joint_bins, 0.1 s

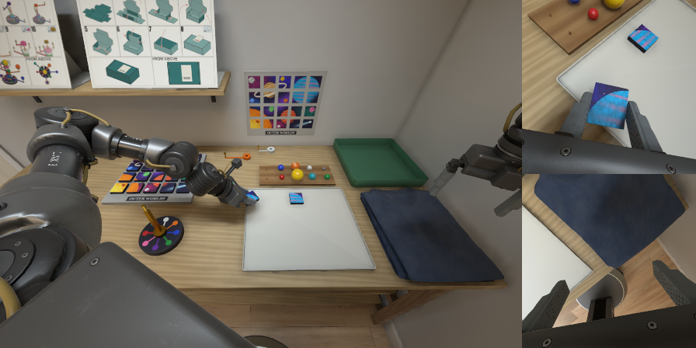R joints 124 20 -125 83 -72 35 149, 589 -232 271, 0 0 -100, 0 -100 0, 110. L joints 89 66 -114 129 -30 -32 -75, 496 293 79, 56 -31 -77, -48 -88 0, 44. Torso joints 709. Base. Head 29 43. Camera 123 40 610, 64 35 -68, 48 -88 0

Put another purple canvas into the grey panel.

128 128 128 128 128 128 128 255 129 134 130 120 126 133 129 96 128 128 128 128 128 128
